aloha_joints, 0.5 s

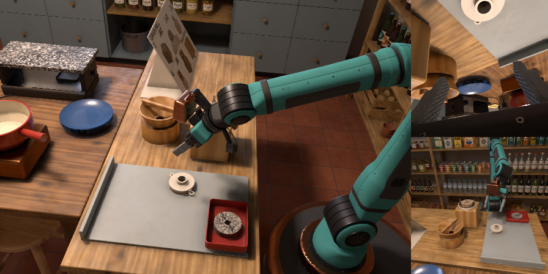R joints -24 -15 122 -28 43 46, 585 159 168, 60 -8 -80, 11 99 -1, 88. Camera 289 908 860, 23 -73 -64, -94 -35 5
[-0.424, -0.262, 2.133, -0.481, 0.755, 0.799, 0.80]

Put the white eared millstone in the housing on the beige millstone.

[-0.444, -0.217, 2.236, -0.512, 0.586, 0.813, 0.80]
